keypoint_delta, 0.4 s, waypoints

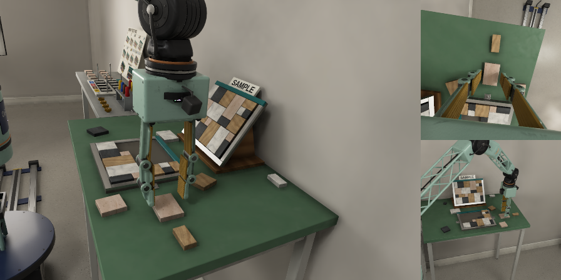R -63 332 516, 0 100 0, -88 0 -47, 60. Base. Camera 384, 3 38 92, 100 -8 0

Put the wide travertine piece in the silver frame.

R500520499500500500500500499 B500500500
